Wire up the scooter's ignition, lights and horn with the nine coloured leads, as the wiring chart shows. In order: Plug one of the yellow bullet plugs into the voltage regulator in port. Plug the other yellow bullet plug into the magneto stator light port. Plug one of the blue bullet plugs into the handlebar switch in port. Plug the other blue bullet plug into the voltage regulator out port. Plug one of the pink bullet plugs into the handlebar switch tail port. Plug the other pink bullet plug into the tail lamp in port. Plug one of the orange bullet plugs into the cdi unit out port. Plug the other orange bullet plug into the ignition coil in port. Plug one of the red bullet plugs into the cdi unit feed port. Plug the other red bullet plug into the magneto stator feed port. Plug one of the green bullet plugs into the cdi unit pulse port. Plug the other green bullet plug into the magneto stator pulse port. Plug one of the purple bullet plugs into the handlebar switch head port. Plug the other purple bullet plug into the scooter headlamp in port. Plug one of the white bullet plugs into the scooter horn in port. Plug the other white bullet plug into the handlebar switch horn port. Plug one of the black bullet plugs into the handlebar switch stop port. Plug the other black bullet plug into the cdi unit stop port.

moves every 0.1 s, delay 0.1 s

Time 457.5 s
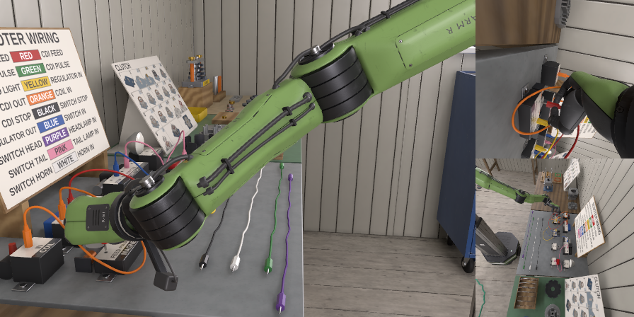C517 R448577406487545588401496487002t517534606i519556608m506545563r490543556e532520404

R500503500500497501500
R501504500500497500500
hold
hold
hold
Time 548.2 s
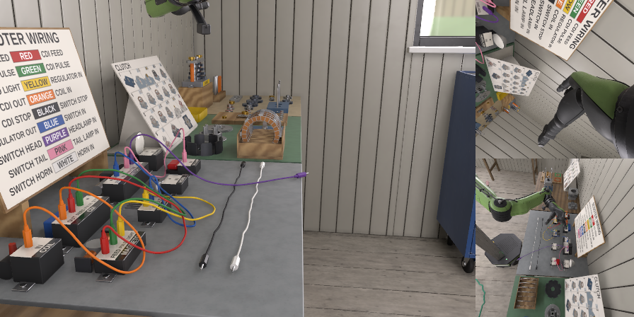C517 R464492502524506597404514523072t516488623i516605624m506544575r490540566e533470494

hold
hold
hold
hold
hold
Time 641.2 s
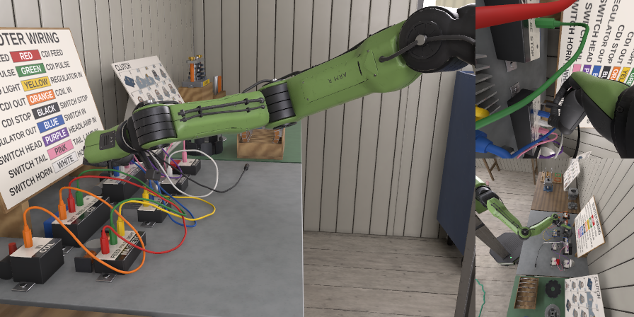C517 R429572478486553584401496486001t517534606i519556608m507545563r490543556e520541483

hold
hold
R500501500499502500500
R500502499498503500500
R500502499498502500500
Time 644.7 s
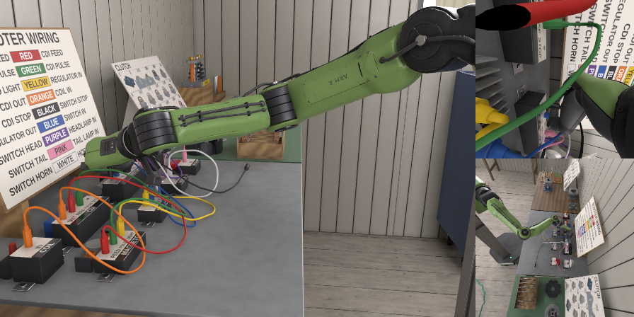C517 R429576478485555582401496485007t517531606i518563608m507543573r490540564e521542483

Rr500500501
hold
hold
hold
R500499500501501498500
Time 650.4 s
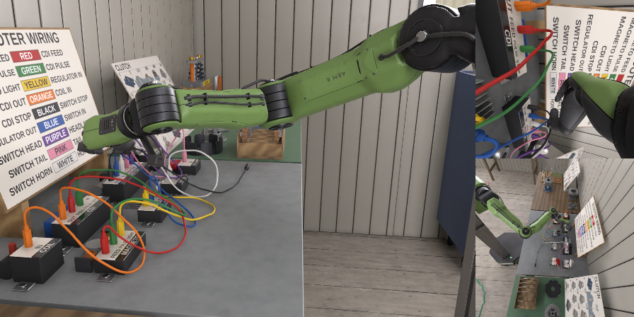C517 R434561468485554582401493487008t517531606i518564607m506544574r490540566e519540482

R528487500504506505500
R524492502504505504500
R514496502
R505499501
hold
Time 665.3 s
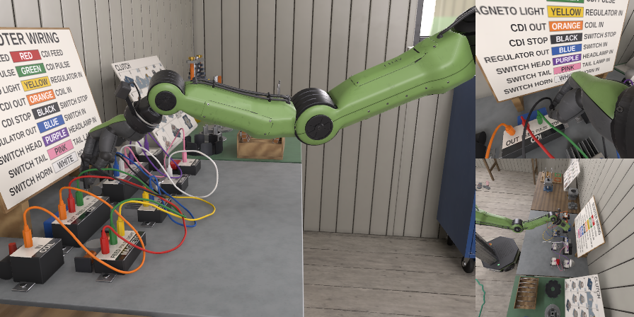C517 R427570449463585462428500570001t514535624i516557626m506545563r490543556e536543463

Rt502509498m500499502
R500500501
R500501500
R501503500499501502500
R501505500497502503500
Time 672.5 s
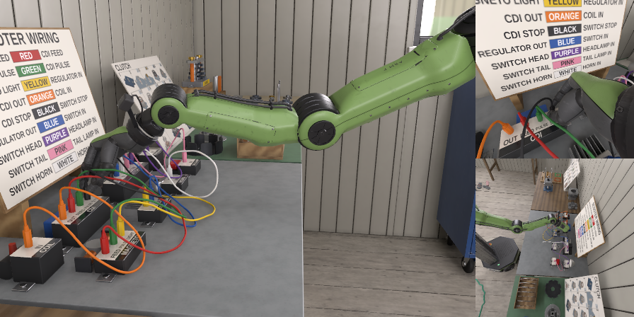C517 R427574449460582460429500571006t515532624i517560626m507545562r490543556e537546464

R501500500m499499508r500498508
R504495503501501500500
R507488506m500501504r500500504
R510477509502502500500m500500502
R511468509502503500500t500496500i500504499m500500502
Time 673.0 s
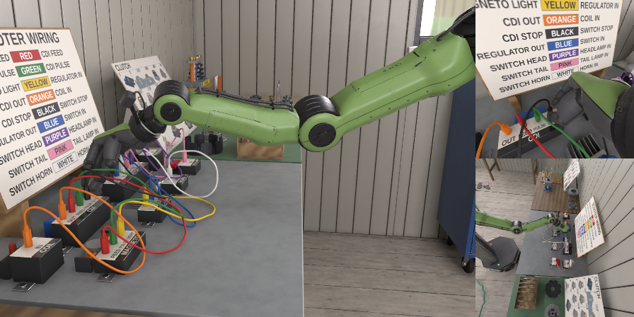C517 R428572451459583461430499572008t515530624i516563626m506543571r490540565e538547465

R514461507502503499500t500488500i500512499m500500502
R517458503502502496500t500486500i499514500m500500502
R523460501503501494500
R528464501504501493500
R529468500503501493500
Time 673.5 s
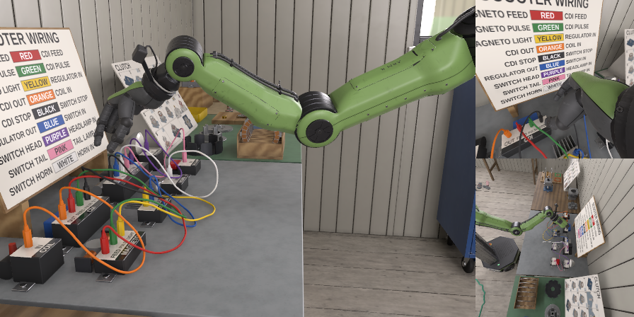C517 R437552454461586467433499575027t515517624i515576625m506543574r490540566e537545469

R526472499502500493500
R522477499502500494500
R517482499501500495500
R510490500
hold
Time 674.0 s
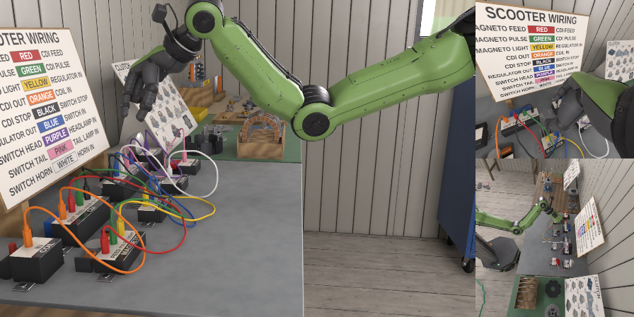C517 R451539454470591470434503575030t515516624i515577625m506543574r490540566e535542469

R500500500
hold
hold
hold
R501512497502497498500t500509500i500491500
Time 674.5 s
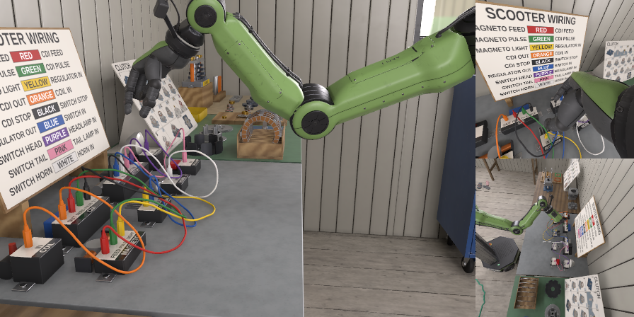C517 R451538454471591470434504575030t515516624i515577625m506543574r490540566e535541469

R503525495505494497500t500512500i500488500
R504536494507492496500t500512500i501488500
R504541493508490496500t500505500i500494500
R504544493507491496500t500502500i500497500
R504544494505493497500t500499500
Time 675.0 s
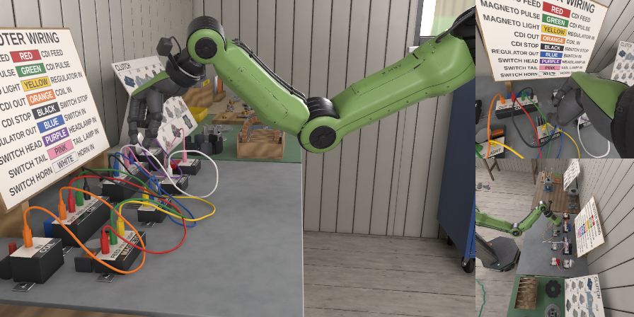C517 R453554452480595477425500566010t515528624i515564626m506543574r490540566e539548469

R502541497503496498500t500506499i501491498m500500499r500500499
R501537499501498499500t500502500i500499500m500501500r500500501
R500530499t500506499i501495499m500500499r500501500
R500524499t499499501i499504501m500500501r500500501
R500518500
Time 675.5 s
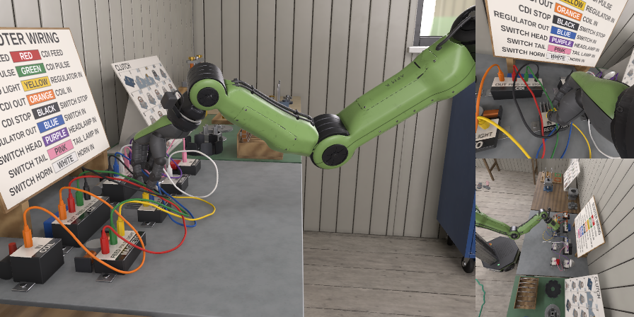C517 R454574451484597480422500562003t515533624i516559625m506544574r490540566e545557471

R500514500t500498501i499505501
R500507500i500502500
hold
Rm500500499
hold
Rr500501500
R499501499
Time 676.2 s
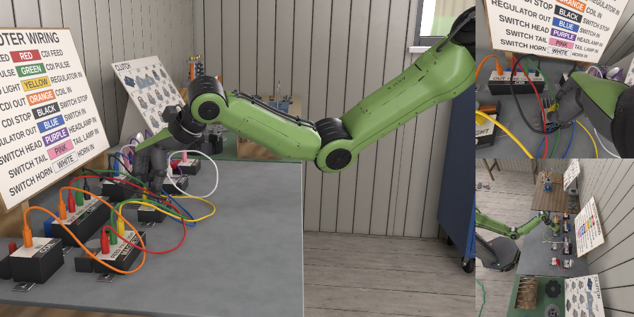C517 R454578451484597480422500562008t515530625i515563625m506544574r490540566e547559471

R499502499t500506500i500496500
Ri500495500
Rt500506500i501495500
Rt500501499i501494500
Rt500509497i501493498
Rt502523492i503479492m500500498r500500498
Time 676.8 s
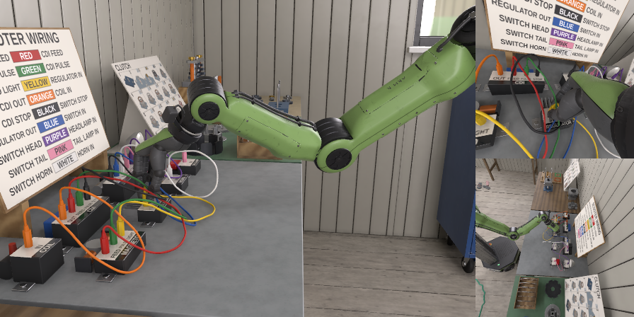C517 R454579451484597480422500562002t515534625i516559626m506544574r490541566e547559471

Rt504534485i506469484m500500497r500500497
Rt505537482i507467481m500500497r500500497
Ri507466481m500500497r500500497
R499503499m500500497r500500497
R500505499500499500500m500500497r500500497
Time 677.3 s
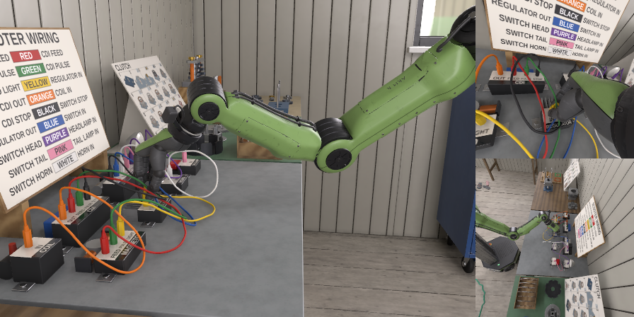C517 R454579451484597480422500562000t515537625i516557626m506544570r490541562e547559471

R501506499m500500497r500501497
R501508500
R501510500m500500497r500501498
R502511500
R502512500m500500497r500501498
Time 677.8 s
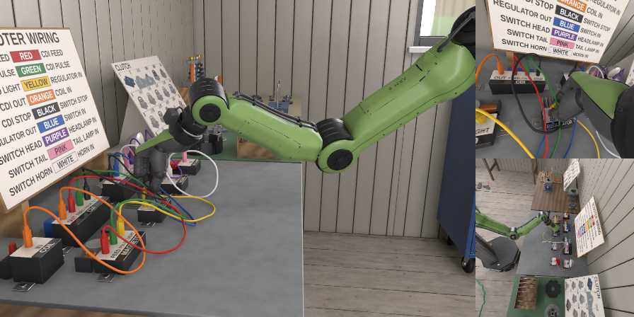C517 R454579451483596479421499561000t515537624i516557626m507544566r490542558e547560471

hold
R501512500
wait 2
R500506500
R498501500m500501499
R498501500t503526488i504475487m500500502r500499502
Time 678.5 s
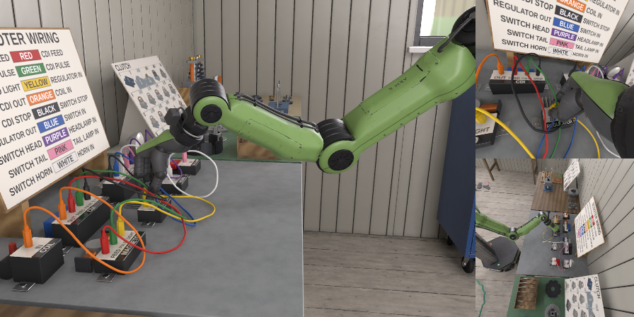C517 R455579451483596479421499561000t515537624i516557626m507544563r490543556e547560471

R499501500t501508496i501492496m500500504r500499505
Rt501495500i499504500m500499509r500498509
Rt500493500i498506500r500498508
Rt501494500i499506500m499500506r500499507
Ri499503500m499500504
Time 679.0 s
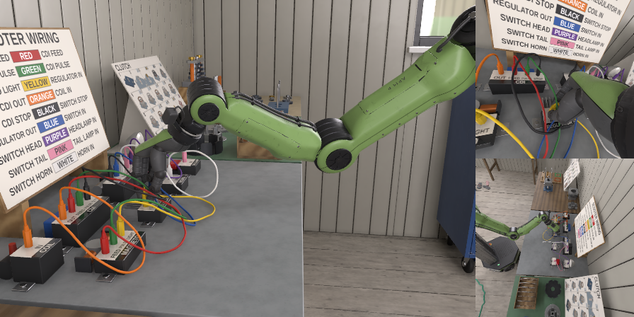C517 R454579451484597480421500561004t515533624i516561625m507543571r490540564e547560471

Rt500499500m499500504r500500503
R499500500t500501500m500500503
R499493500i500499500
R499484499500501500500r499500500
R499473499r499500499
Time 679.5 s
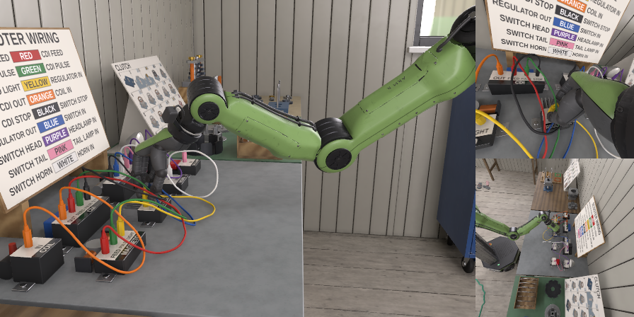C517 R454578451484597480421500562008t515530624i515564625m506543576r490540568e546559471

R501464499t500495500i500505500m500500499r500500498
R504458500501499502500t500487500i500513500m500500498
R509456500503497504500t500486500i500514500
R519460500505494506500t500491500r500500499
R528465500507493508500
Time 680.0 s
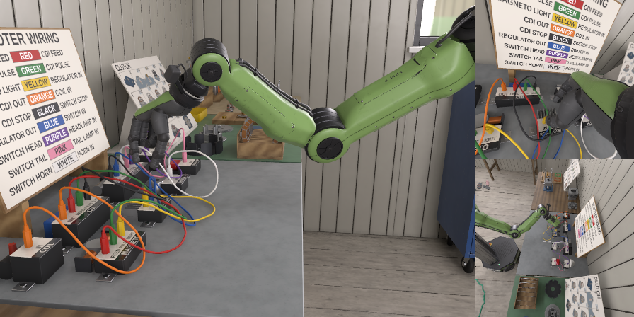C517 R456559451481596481421496561024t515520624i515574625m506544575r490540567e542554471

R533468501508493509500
R534470501507493509500
R532473500506495507500
R529477500505496505500
R525481500504497503500
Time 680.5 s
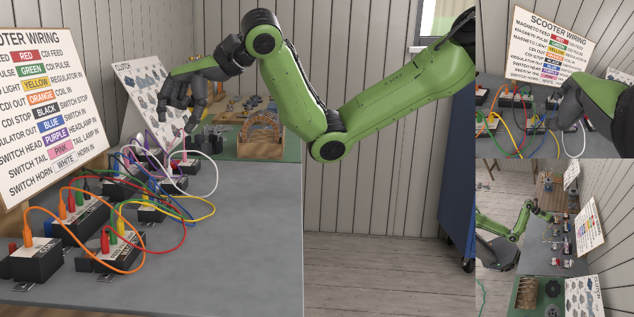C517 R472542452467594490416476549030t515516624i515578625m506543575r490540566e546556479

R520486500
R511492500501500500500
hold
hold
hold
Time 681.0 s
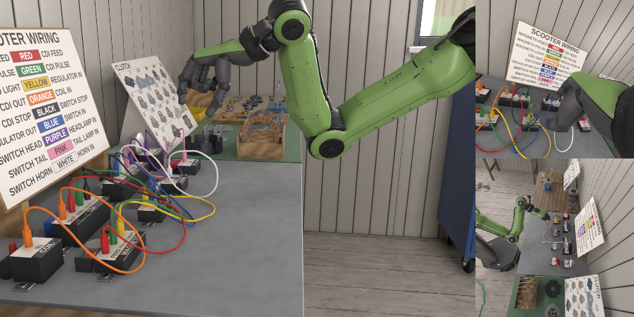C517 R480535453465593493416471546030t515516624i515578625m506543575r490540566e546556481

hold
hold
hold
hold
hold
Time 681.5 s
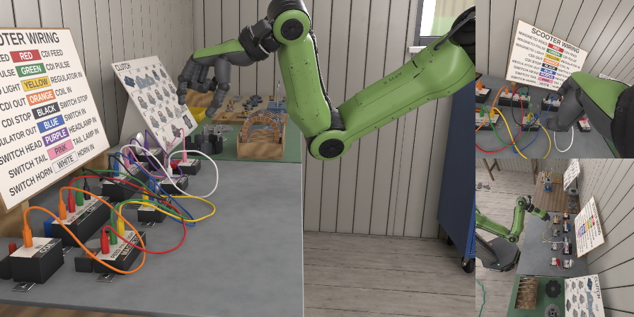C517 R480535453465593493416472546030t515516624i515578625m506543575r490540566e546556481

hold
hold
hold
hold
hold
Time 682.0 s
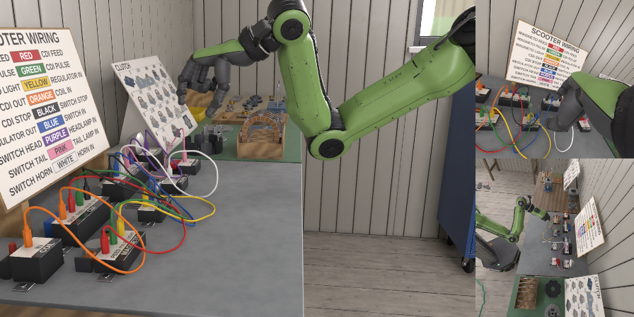C517 R480535453465593493416472546030t515516624i515578625m506543575r490540566e546556481

done
